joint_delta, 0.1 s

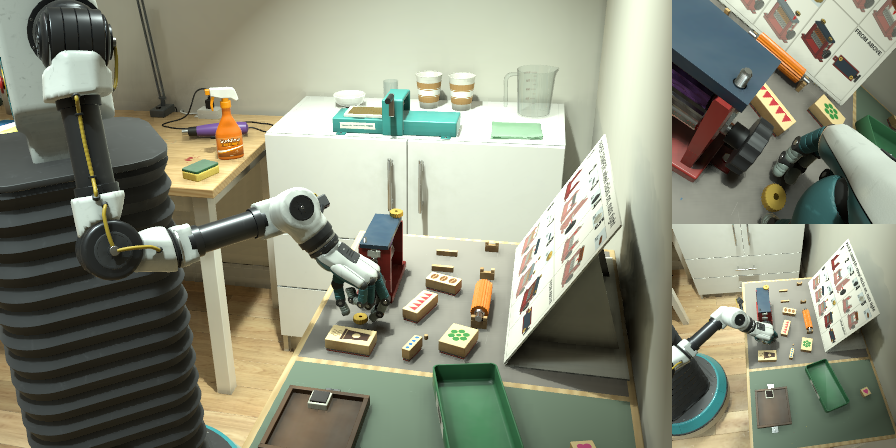R joints -8 20 102 -7 -67 49, 390 -398 25, 0 0 -100, 77 -64 0, 36, tips 15 21 124, 24 72 126, 7 73 126, -10 41 66, -21 39 60. Torso joints 424. Base. Camera -113 -1438 728, 37 83 -42, 90 -42 -4

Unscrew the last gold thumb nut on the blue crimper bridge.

R511507543495428529501t500500500i500500500m500500500l500500500 B500500500
